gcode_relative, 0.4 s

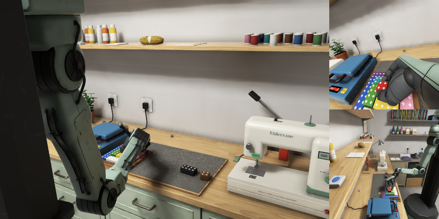R 690 166 70, 19 75 -64, 97 -24 0, 16, tips 19 31 148, 20 79 150, 8 54 76, -13 51 67. Base. Camera -400 -419 632, 90 31 -29, 31 -95 -4

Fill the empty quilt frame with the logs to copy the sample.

G91 G1 X-0.7 Y0.1 Z-4.7 A0.0 B0.0 C0.0 S17.4
M100 (thumb) -1.0 -9.7 1.7
M100 (index) -1.0 9.6 1.9
